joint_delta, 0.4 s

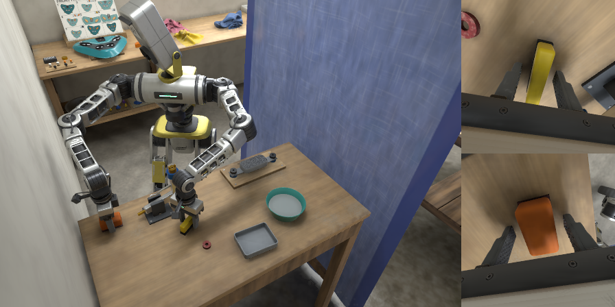R joints 86 23 -96 64 -90 81 105, 559 -146 844, 0 0 -100, -90 -44 -1, 73. L joints 93 23 -109 70 -81 75 -161, 542 142 847, 0 0 -100, -43 -90 0, 48. Torso joints 366. Base. Camera 1286 344 1801, -77 -5 -64, -7 100 1

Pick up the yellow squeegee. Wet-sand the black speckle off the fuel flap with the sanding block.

R501500500500500501500460 L500500500500500500500452 B500500500
